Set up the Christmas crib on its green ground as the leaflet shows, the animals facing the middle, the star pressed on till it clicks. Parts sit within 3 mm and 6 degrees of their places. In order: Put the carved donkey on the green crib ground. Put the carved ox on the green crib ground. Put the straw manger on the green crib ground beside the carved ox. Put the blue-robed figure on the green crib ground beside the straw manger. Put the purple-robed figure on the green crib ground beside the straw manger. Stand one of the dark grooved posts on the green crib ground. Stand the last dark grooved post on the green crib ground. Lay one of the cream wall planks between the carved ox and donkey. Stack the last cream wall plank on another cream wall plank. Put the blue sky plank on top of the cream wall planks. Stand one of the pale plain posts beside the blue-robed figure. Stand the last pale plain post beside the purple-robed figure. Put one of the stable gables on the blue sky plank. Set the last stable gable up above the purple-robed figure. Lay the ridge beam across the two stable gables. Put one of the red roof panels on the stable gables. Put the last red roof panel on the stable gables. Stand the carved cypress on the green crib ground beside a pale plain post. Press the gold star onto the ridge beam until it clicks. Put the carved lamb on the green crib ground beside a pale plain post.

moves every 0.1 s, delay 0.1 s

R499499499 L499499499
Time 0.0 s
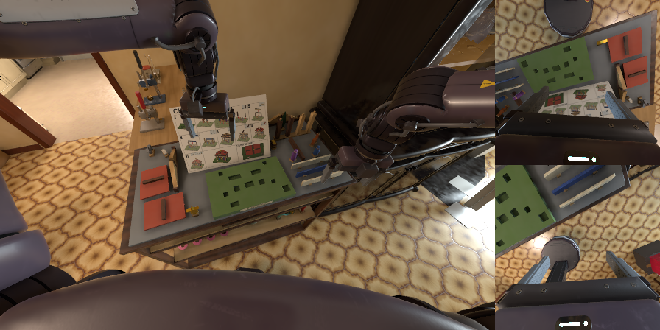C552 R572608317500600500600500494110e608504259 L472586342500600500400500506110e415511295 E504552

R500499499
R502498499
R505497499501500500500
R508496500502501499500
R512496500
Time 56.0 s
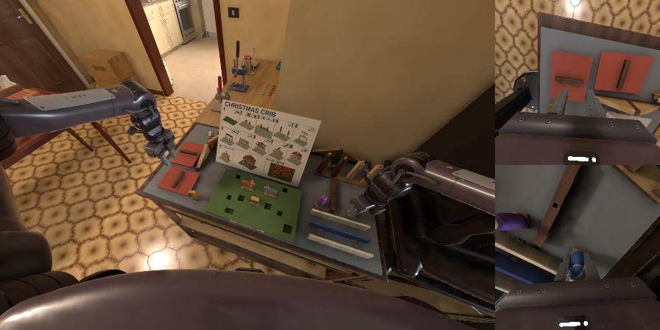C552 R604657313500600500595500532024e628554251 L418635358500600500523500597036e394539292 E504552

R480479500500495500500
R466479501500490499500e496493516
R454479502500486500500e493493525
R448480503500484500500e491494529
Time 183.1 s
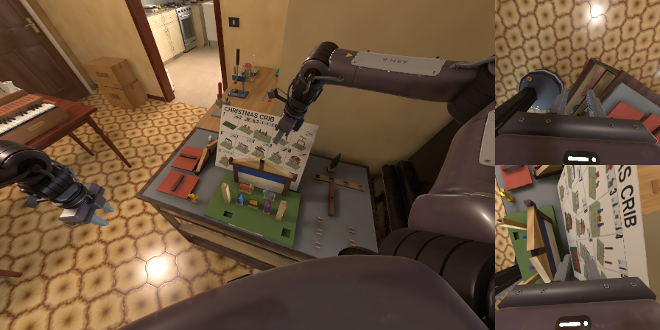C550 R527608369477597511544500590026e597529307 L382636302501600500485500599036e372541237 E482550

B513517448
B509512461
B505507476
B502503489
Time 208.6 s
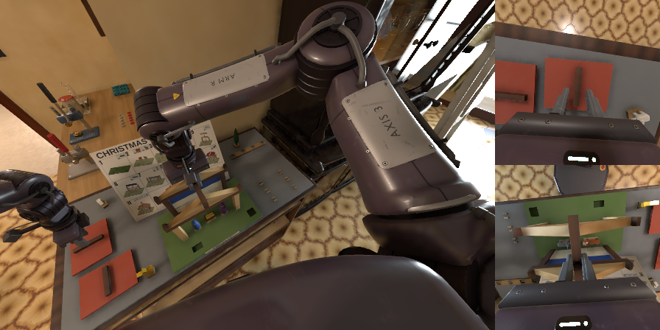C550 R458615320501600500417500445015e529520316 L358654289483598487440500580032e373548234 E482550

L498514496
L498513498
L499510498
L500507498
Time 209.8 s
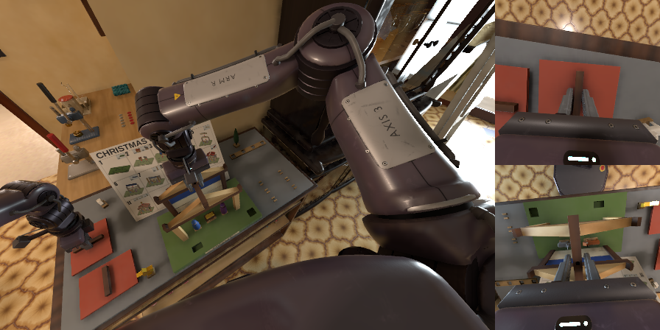C550 R458615320501600499417500445024e529521316 L356662287483598487440500580013e373552235 E482550

hold
hold
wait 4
R502491499 L502490499
R503482500 L503481500
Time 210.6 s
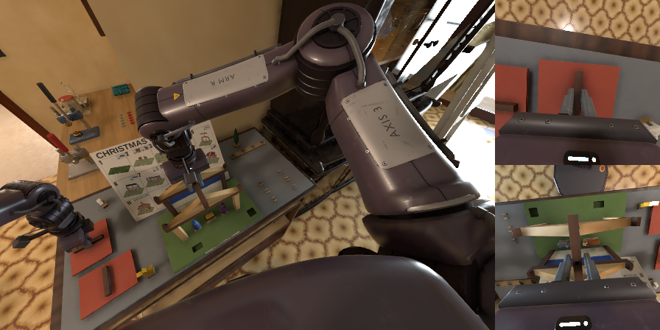C550 R458615320501600499417500445024e529521316 L356661287483598487440500580013e374552235 E482550

R508479504 L511476502501500499500
R514481510500500500522 L522474503501500498500
R519488518 L534472507502500497500
R523496526 L544471510503501496500
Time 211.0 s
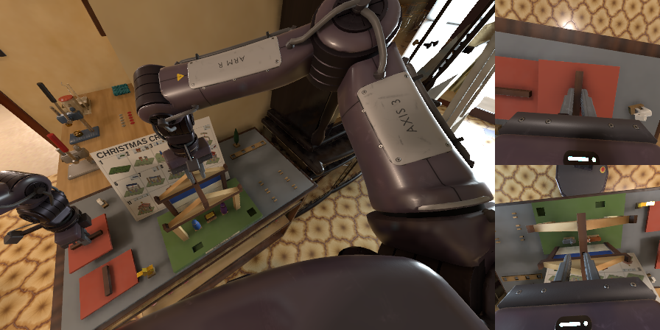C550 R463606325501600499417500445024e535516316 L365649290485598490440499580013e373548231 E482550

R524507535 L549471510503501494500e501491502
R522515540 L550470511504501493500e501491502
R519518538 L550470511504501493500e502486504
R516516533501502500500 L550470510505501492500e504484507
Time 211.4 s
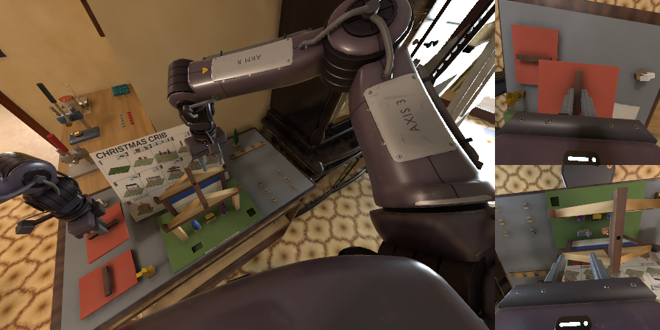C550 R471611342501600498417500445046e539519318 L386636295494600496441500581013e373543230 E482550

R512514527503509502500 L551469510505501492500e503486506
R510512523505517505500 L552469510505502492500e504484508
R510512523506524507500 L552469511505502492500e505484510
R510512524507528508500 L551470511505501493500e505488511
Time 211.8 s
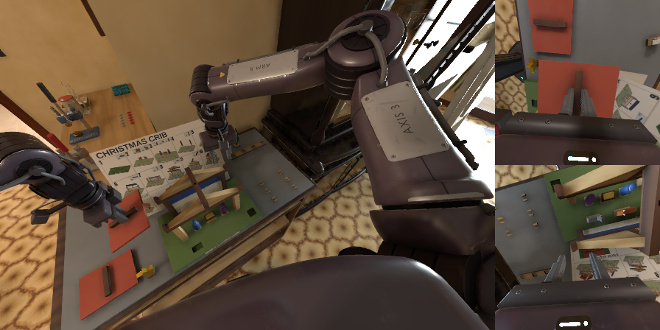C550 R475618354495600505406497466046e545524321 L408623300506600504443500582013e374537232 E482550

R509512524506529509500 L551471511504501493500e506490515
R507510522505529511500 L549474511504501494500e507490517
R507510521504529512500 L545480511504501495500e509491520
R508509520504529513500 L540486510503501496500
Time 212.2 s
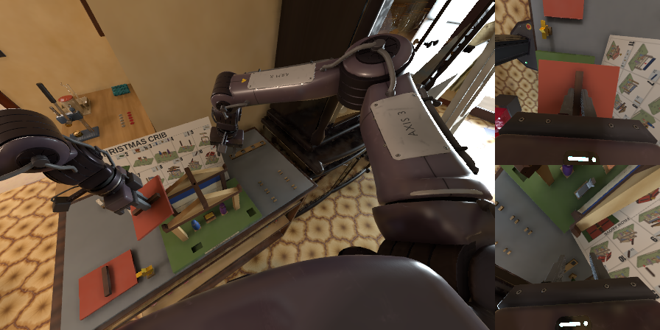C551 R478623364484597517402482510046e554531324 L429612305514598510444499583013e377532238 E482550

R508508519503529513500 L533493509502501497500
R506508518502528514500e519515501 L526500507501500497500
R506508518501527515500 L516504505
R506508517500527516500 L507506502
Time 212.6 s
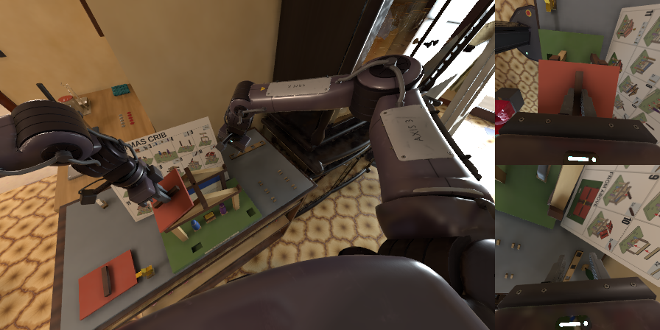C551 R481627373474592529422462549046e564538324 L440612309518598512444500583013e379532245 E482550

R506507517499527517500 L503504500
R506507518499526517500 L501501499
R506507518498525518500
R506507517498525519500
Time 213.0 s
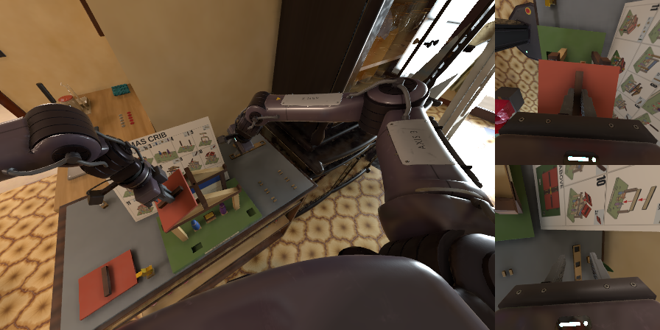C551 R483631382464585539460448576046e573547323 L441613309518598512444500583013e380532246 E482550

R506507517497524520500e514519496
R506507518496523521500e511517496
R506507519496522521500e511521495
R507507518495522522500e511523494
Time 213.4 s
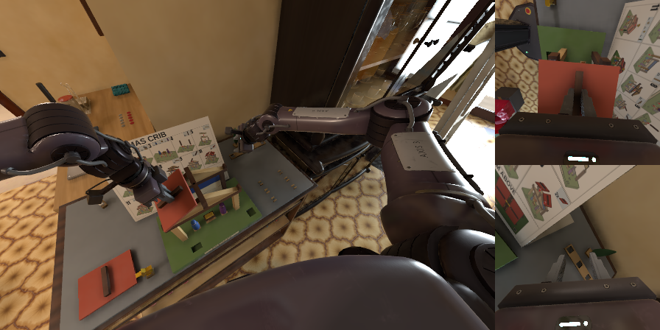C551 R485634390455575549507448585046e579556321 L441613309518598512444500583013e380532246 E482550

R508507519494521523500e509520494
R507508519494520523500
R507508520494519523500
R508509520493517523500
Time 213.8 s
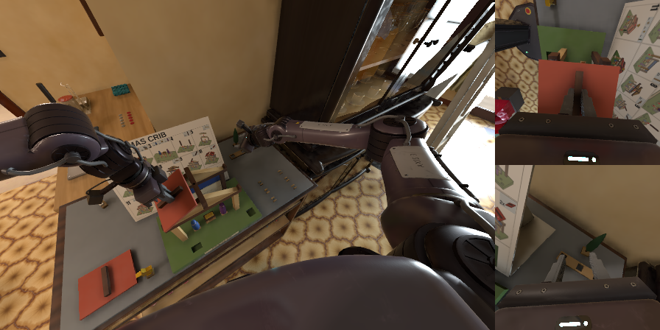C551 R488637398448564556545464582046e582563319 L441613309518598512444500583013e379532246 E482550

R507508520493515522500
R506508519494513519500
R504508516495510516500
R501507514497507512500
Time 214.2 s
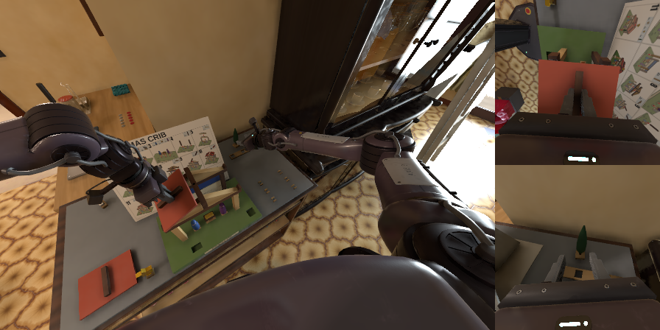C551 R491642409442553562571494571046e581574317 L441613309518598512444500583013e379532246 E482550

R498506510498504507500
R496504506499502503500
R498501503
hold
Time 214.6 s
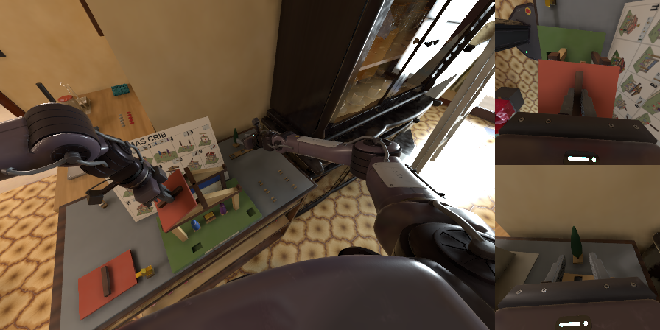C551 R490644412442550564574500568046e578577317 L441613309518598512444500583013e380532246 E482550

hold
R500499498
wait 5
R499498499 L499500498
hold
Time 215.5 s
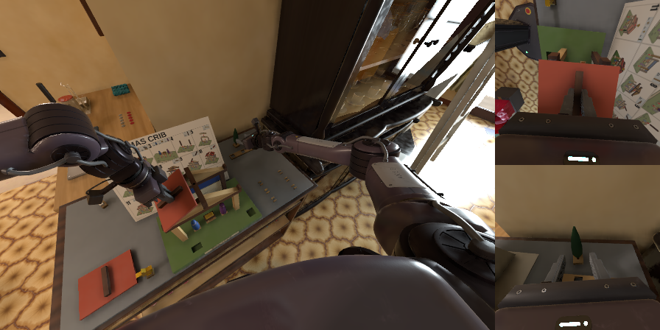C551 R490644412442550564574500568046e577577317 L441613309518598512444500583013e379532246 E482550

hold
L500499499
hold
hold
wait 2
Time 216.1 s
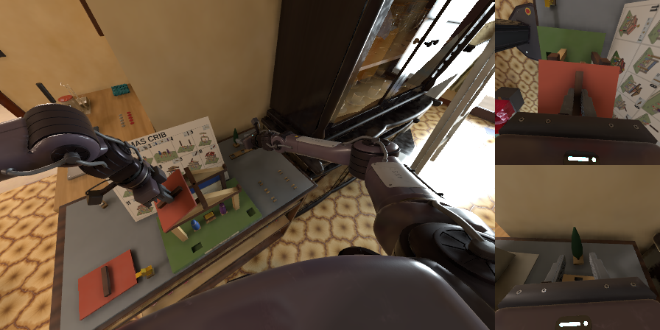C551 R489644413442550564574500568046e577577317 L440613309518598512444500583013e379532246 E482550

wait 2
L502500499501501500500
L503501500
L503501500
L502501500
L502502499
